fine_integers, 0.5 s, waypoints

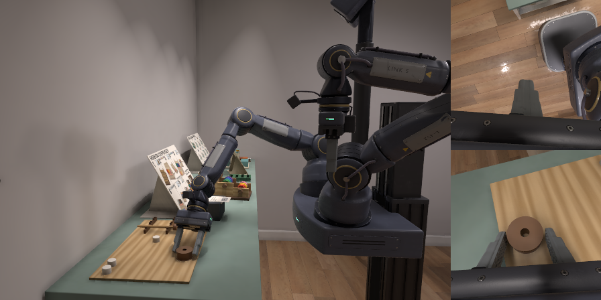R 528 193 27, 14 69 -71, 98 -19 0, 56. L 152 364 322, 0 0 -100, -34 -94 0, 0. Base. Camera 325 1040 444, 9 -99 -13, -100 -9 0
52797,19280,2699,-19499,-16001,-8067,5556,15222,36398,32213,30913,-5481,-34,0,0,0,0

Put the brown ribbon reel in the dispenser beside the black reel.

52808,19394,2507,-19508,-16000,-8043,1556,15232,36390,32210,30911,-5482,-35,44,0,-1,5
